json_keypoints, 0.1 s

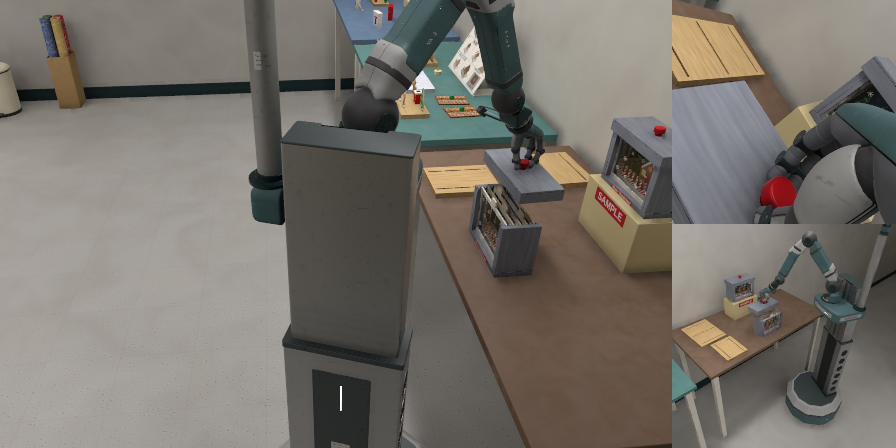R 440 -333 265, 1 0 -100, 73 -68 1, 21, tips 15 28 124, 22 63 126, 4 64 125. Base. Camera -1031 -230 974, 81 22 -54, 27 -96 0
{"arm": {"points": [439.0, -332.2, 384.6, 424.9, -318.8, 264.5, 454.6, -346.5, 264.8], "thumb": [15.2, 28.0, 124.2], "index": [21.7, 63.4, 125.5], "middle": [3.6, 63.7, 125.4]}, "base": [0.0, 0.0, 0.000]}

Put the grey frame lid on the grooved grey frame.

{"arm": {"points": [409.7, -313.0, 367.5, 400.3, -304.0, 247.6, 418.8, -321.8, 247.5], "thumb": [16.3, 41.6, 120.4], "index": [20.9, 54.1, 122.8], "middle": [3.9, 59.0, 123.7]}}
